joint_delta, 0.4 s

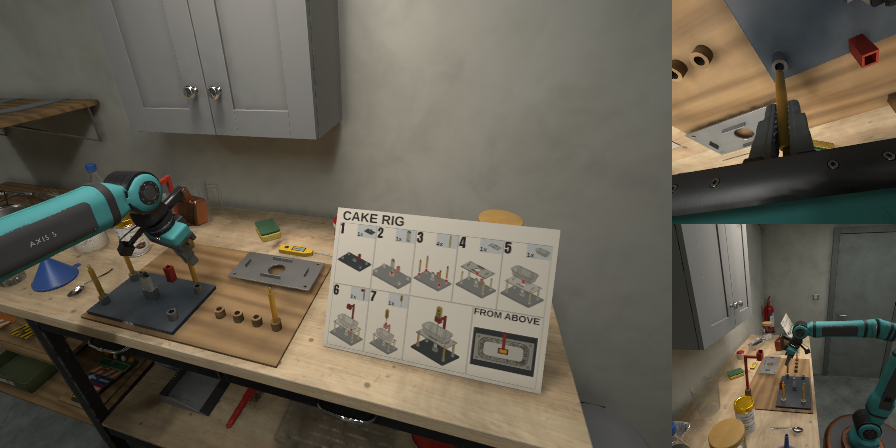R joints 12 -17 110 -4 67 10, 541 -116 125, 31 -13 -94, 36 93 -1, 11. Base. Camera -114 -593 611, 86 14 -49, 14 -99 -5

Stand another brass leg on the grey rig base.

R499500506502494501489 B500500500
